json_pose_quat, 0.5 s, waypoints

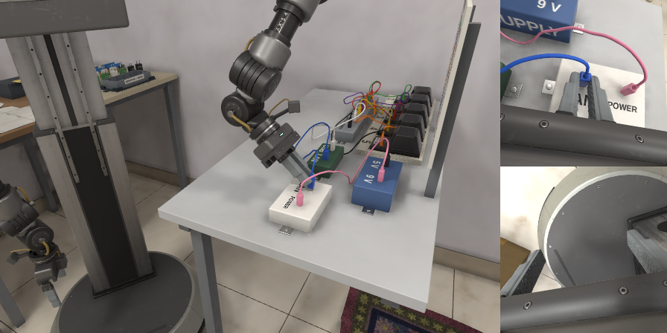R 55 -171 453, 1 0 -100, -99 11 -1, 110. L 450 436 862, 60 42 -68, 57 -82 0, 13. Base. Camera 958 63 1239, -79 37 -48, 44 89 -4
{"right": {"position": [0.055, -0.171, 0.453], "rotation": [0.001, -0.667, 0.745, -0.003], "gripper": 0.110}, "left": {"position": [0.450, 0.436, 0.862], "rotation": [0.119, -0.876, -0.272, -0.380], "gripper": 0.013}, "base": [0.000, 0.000, 0.000]}

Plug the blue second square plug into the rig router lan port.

{"right": {"rotation": [0.000, -0.667, 0.745, -0.003]}, "left": {"position": [0.450, 0.437, 0.856], "rotation": [0.117, -0.875, -0.273, -0.382], "gripper": 0.000}}
